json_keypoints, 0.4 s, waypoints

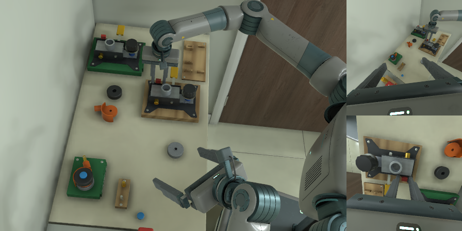R 707 -254 849, 1 -3 -100, 97 26 0, 32. L 493 236 1193, 62 -39 -68, -54 -84 0, 128. Base. Camera 451 649 2049, 11 -54 -84, -94 -32 8
{"right": {"points": [705.9, -250.5, 968.5, 682.1, -260.9, 848.5, 732.1, -247.6, 848.6]}, "left": {"points": [418.5, 283.6, 1274.5, 452.8, 174.0, 1192.7, 532.7, 298.6, 1193.2]}, "base": [0.0, 0.0, 0.000]}

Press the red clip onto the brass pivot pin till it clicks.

{"right": {"points": [697.9, -263.2, 1016.1, 667.1, -278.4, 893.8, 747.4, -256.9, 899.3]}, "left": {"points": [418.4, 283.5, 1274.4, 452.8, 173.9, 1192.6, 532.7, 298.5, 1193.2]}, "base": [0.0, 0.1, 0.000]}
